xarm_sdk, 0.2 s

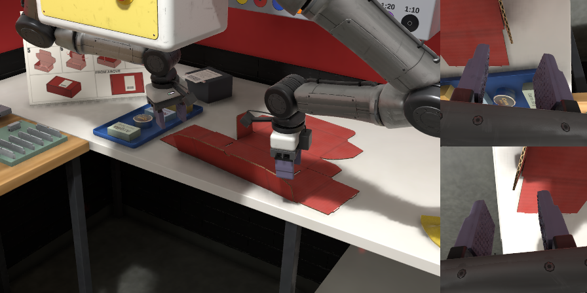R 253 -213 108, 15 -2 -99, 97 20 15, 48. L 307 153 108, 16 -2 -99, -87 48 -15, 48. Camera -758 -671 701, 76 48 -45, 54 -84 3
right.set_servo_cartesian([253.2, -212.9, 108.4, 171.6, 3.0, 101.4])
right.set_gripper_position(430)
left.set_servo_cartesian([307.1, 152.8, 107.6, -171.4, 3.4, -118.3])
left.set_gripper_position(437)

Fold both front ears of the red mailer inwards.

right.set_servo_cartesian([258.0, -209.3, 98.1, 165.1, 5.4, 100.9])
left.set_servo_cartesian([307.4, 149.3, 95.3, -165.5, 5.6, -117.8])
